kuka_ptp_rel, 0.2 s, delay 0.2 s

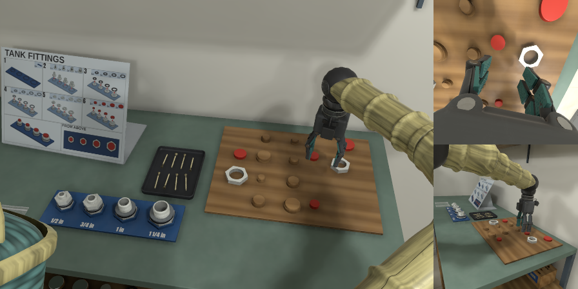R joints 126 49 45 84 -64 -77 39, 824 -436 76, 0 1 -100, -27 -96 0, 65. Torso joints 508. Base. Camera -39 -262 869, 73 11 -67, 14 -99 -1

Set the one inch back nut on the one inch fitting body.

PTP_REL {A1 -1.12, A2 0.26, A3 0.34, A4 -1.85, A5 -0.41, A6 -0.14, A7 -1.76}
GRIP(65.1)
